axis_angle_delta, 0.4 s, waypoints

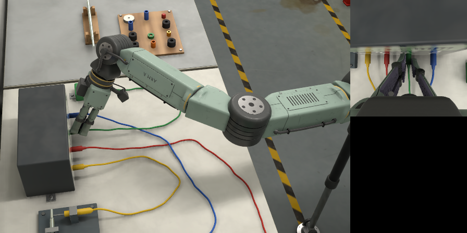R 949 -89 841, 43 18 -89, 5 -98 -17, 13. Base. Camera 861 846 1876, -12 -67 -73, -99 14 3

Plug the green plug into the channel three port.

position: -0.2 0.0 0.0; rotation: -0.01 -0.57 -0.82 1.0; gripper: 3.0
base: 0.0 0.0 0.0
